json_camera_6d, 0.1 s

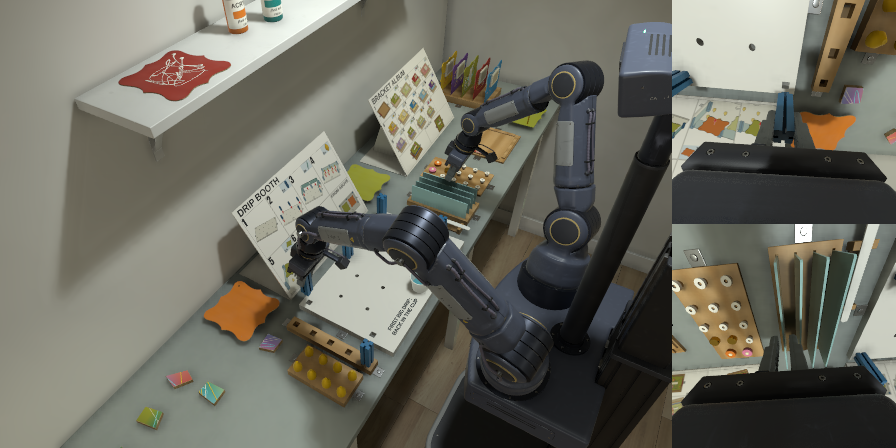R 362 -154 1596, -15 60 78, -55 61 -58, 14. L -81 139 1303, -15 61 78, -55 60 -58, 23. Base. Camera 1097, -6 -72 -69
{"right": {"position": [0.362, -0.154, 1.596], "rotation": [0.822, 0.517, -0.238, -0.548, 0.606, -0.577], "gripper": 0.014}, "left": {"position": [-0.081, 0.139, 1.303], "rotation": [0.824, 0.512, -0.242, -0.546, 0.602, -0.583], "gripper": 0.023}, "base": [0.000, 0.000, 0.000]}

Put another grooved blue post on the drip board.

{"right": {"position": [0.362, -0.154, 1.596], "rotation": [0.822, 0.517, -0.238, -0.548, 0.606, -0.577], "gripper": 0.014}, "left": {"position": [-0.080, 0.144, 1.307], "rotation": [0.824, 0.513, -0.242, -0.546, 0.602, -0.583], "gripper": 0.000}, "base": [0.000, 0.000, 0.000]}
